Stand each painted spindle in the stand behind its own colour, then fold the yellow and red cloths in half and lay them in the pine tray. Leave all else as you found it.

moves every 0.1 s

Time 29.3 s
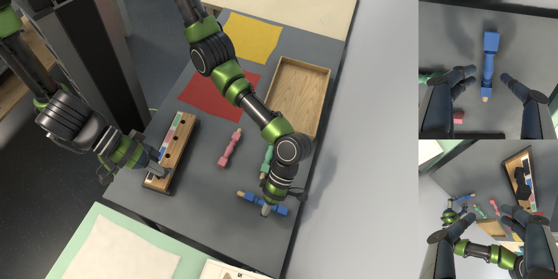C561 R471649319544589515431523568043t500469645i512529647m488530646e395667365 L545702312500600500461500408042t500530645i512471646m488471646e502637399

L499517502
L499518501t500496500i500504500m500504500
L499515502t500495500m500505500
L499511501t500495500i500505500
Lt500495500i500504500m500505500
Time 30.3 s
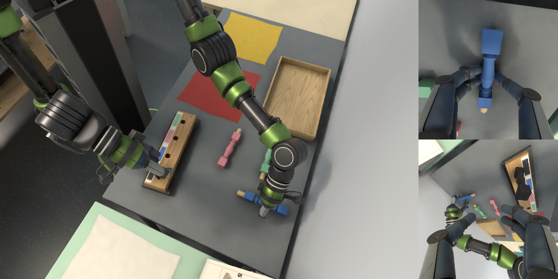C561 R471649319544589515431523568043t500469645i512529647m488530646e395667365 L544709312500600500461500408021t500519646i512480646m488481647e502636398

Li500504500m500499500
Lt500495498i500502499m500503499
Lt500487496i500505498m500508497
Lt500482494i500511496m500512496
Lt500484493i500513495m500513495
Lt500485494i500514495m500514495
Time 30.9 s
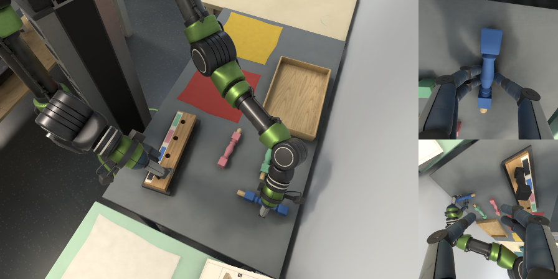C561 R471649319544589515431522568043t500469645i512529647m488530646e395667365 L544709312500600500461500408017t500516645i512482646m488482646e502636398

hold
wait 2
L500492501
L500483501
L499472501
L499465501
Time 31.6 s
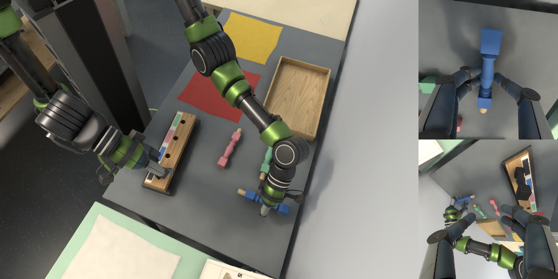C561 R471649319544589515431522568043t500469645i512529647m488530646e395667365 L545706312500600500461500408017t500516644i512482646m488482646e502637398

L499467501
L499474502
L499483502
L499488501
L499492501
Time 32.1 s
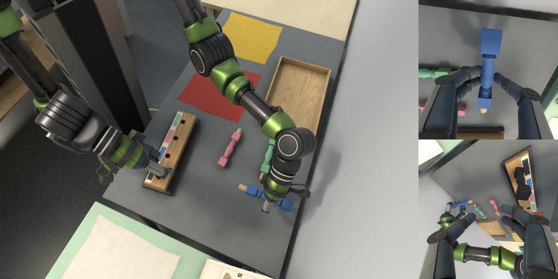C561 R471649319544589515431523568043t500469645i512529647m488530646e395667365 L544696312500600500461500408017t500516644i512482646m488482646e501638399

hold
hold
hold
R499499501 L500499501
R499494501e501495499 L500494501e501493499
R499486501e501486499 L500486501e501485499
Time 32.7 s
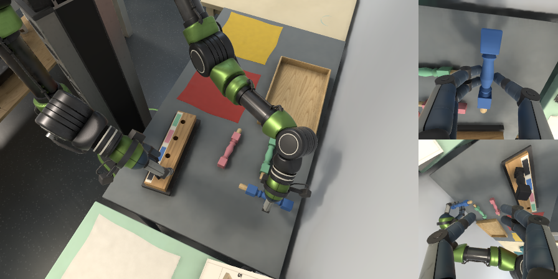C561 R471648319544589515431522568043t500469645i512529647m488530646e395667365 L544694312500600500461500408017t500516644i512482646m488482646e501638399

R500476501e502478498 L499476501e501477499
R499470501e503473496 L499469501e501472499
R499467501e504472495 L499467501e501471499
R499470501e503472497 L499469501e501471498
R500476501e499474501 L500476501e501471499
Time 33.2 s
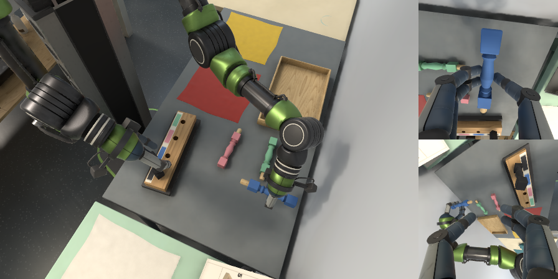C561 R471638319544589515431523568043t500469645i512529647m488530646e396657364 L544684312500600500461500408017t500516644i512482646m488482646e501628399

Re497481504 Le501478499
hold
L499498501
L499498501
hold
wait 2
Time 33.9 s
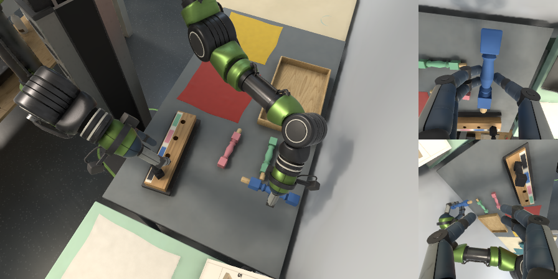C561 R471634319544589515431522568043t500469645i512529647m488530646e395652365 L544679312500600500461500408017t500516644i512482646m488482646e501623399

L495499503498504499500
L490500504495509500500
L480501508490517501500
L471502512484524502500
L462503517476527504500t500487495m500515494
